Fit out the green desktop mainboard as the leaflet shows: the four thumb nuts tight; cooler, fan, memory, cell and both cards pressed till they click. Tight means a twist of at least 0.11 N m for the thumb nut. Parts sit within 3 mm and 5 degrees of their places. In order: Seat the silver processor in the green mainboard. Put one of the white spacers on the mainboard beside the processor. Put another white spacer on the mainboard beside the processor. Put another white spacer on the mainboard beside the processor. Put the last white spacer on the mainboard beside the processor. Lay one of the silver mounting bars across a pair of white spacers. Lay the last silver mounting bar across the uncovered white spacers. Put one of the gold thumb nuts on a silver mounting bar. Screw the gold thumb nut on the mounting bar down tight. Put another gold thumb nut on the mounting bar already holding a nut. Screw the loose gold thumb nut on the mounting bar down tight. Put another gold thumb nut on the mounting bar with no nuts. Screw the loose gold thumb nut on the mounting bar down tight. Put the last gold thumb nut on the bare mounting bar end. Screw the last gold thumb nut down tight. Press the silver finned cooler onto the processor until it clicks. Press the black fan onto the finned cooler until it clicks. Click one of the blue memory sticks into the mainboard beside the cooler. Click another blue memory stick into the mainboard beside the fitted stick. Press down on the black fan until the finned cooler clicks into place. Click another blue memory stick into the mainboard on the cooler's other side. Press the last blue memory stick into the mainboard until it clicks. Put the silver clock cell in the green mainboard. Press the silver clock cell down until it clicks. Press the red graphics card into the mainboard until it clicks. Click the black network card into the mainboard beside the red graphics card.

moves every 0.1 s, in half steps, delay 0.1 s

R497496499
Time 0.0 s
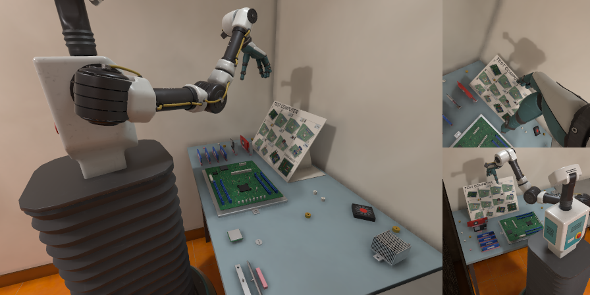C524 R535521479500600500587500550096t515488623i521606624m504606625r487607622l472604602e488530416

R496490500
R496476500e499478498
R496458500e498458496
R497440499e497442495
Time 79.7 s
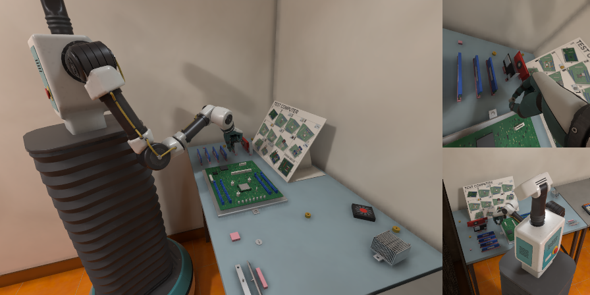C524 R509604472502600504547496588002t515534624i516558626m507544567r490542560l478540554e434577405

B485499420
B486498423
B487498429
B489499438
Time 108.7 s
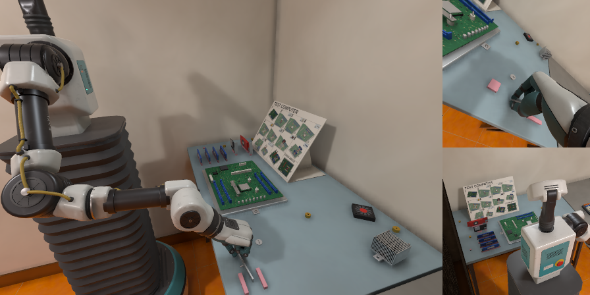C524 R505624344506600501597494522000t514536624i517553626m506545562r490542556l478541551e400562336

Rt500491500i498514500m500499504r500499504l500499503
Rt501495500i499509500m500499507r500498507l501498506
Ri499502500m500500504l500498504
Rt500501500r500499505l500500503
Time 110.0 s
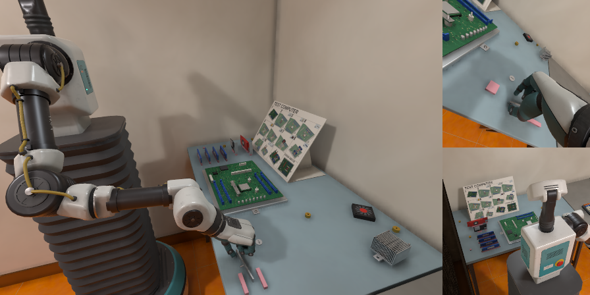C524 R506623344506600501597494522014t515526624i515568625m506543573r490540566l478539559e401562337

R509496505
R509496505
R509496505
R509494505
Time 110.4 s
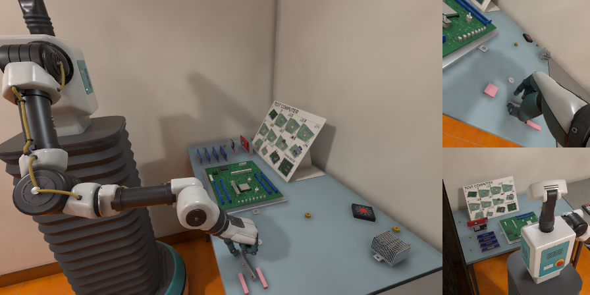C524 R508623345506600501597494522015t515526624i515568625m506544574r490540566l478539559e403563339

R506486504
R501476502
R498468501
R498466501
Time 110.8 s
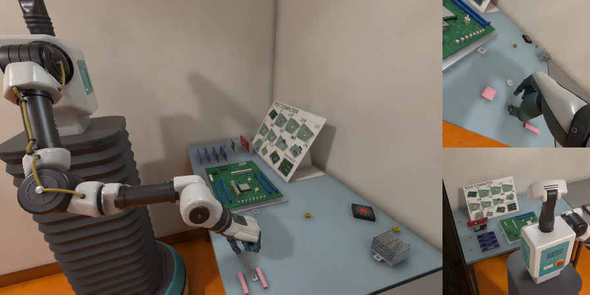C524 R510621345506600501597494522015t515526624i515568625m506544574r490540566l478539559e404563339

R499470503
R499476503
R499486503
hold
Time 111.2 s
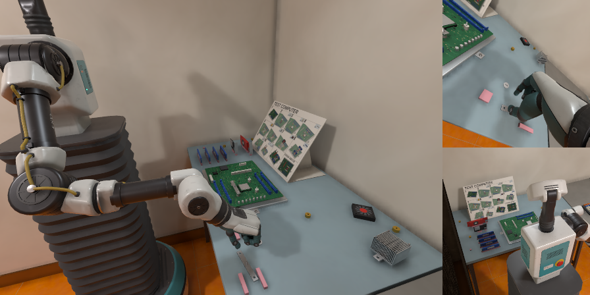C524 R510616345506600501597494522015t515526624i515568625m506544574r490540566l478539559e404561336

R498496501
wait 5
Rt500499500i500502500
Rt500491502i499511502
Rt500478502i499524502
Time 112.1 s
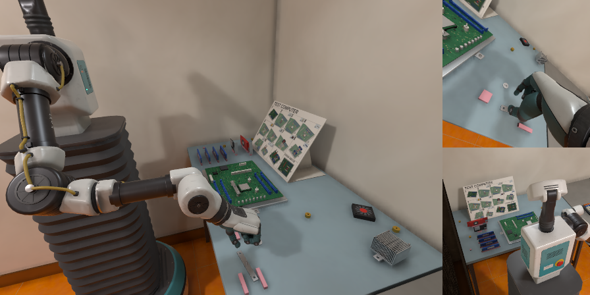C524 R510615345506600501597494522016t515526624i515569626m506544574r490540566l478539559e403560336

Rt500468499i500531498
Rt500471497i501525496
hold
hold
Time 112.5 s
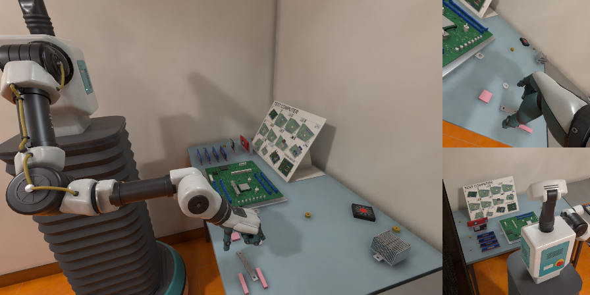C524 R510615345506600501597494522066t515492624i515601625m506544574r490540566l478539559e404560336

hold
hold
R498498487499494503500t500515501i500489501
R500500471498488505500t500517500
R500506458496482506500t500514497i500487499
